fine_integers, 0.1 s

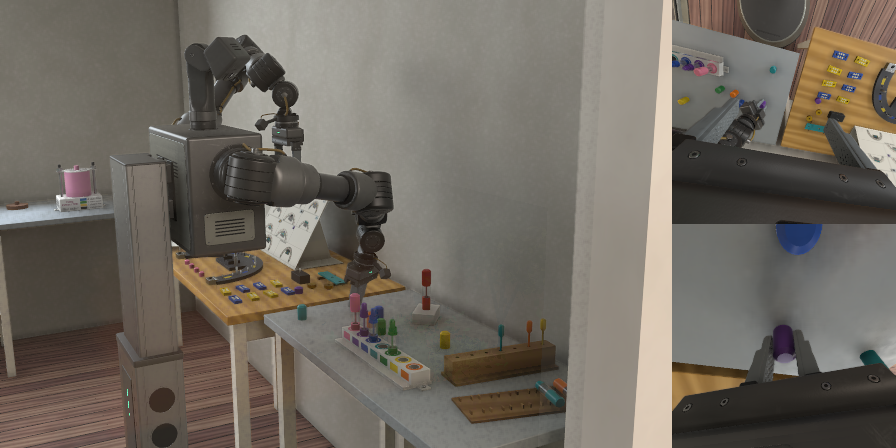R 504 98 29, -13 22 -97, -87 -50 0, 24. L 332 160 421, 0 0 -100, 0 100 0, 110. Base. Camera -492 -1811 734, 43 88 -21, 90 -44 -2
50382,9821,2911,-25903,15013,3394,2449,33159,15969,42144,12,-31412,0,11000,0,0,0

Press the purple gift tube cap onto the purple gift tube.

49774,8472,6593,-25899,15016,3399,0,33141,15958,42151,13,-31416,-4,11000,-10,-1,0
